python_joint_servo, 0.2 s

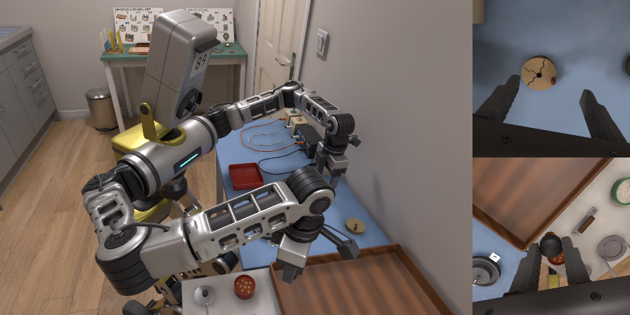R joints 111 27 -88 76 -74 105 -138, 494 -138 158, 1 0 -100, 16 -99 0, 27. L joints 114 55 -104 99 -75 94 -93, 444 275 75, 0 0 -100, 70 -72 0, 75. Torso joints 231. Base. Camera 568 -480 663, -43 69 -58, 84 54 3
right.servo_j([1.945, 0.474, -1.544, 1.321, -1.295, 1.838, -2.410])
right.gripper.move(0.027)
left.servo_j([1.997, 0.966, -1.808, 1.732, -1.317, 1.649, -1.622])
left.gripper.move(0.075)
torso.move(0.231)
base.move(0.000, 0.000, 0.000)

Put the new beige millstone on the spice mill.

right.servo_j([1.946, 0.474, -1.544, 1.322, -1.295, 1.839, -2.409])
right.gripper.move(0.021)
left.servo_j([1.955, 0.801, -1.789, 1.535, -1.308, 1.643, -1.656])
left.gripper.move(0.080)
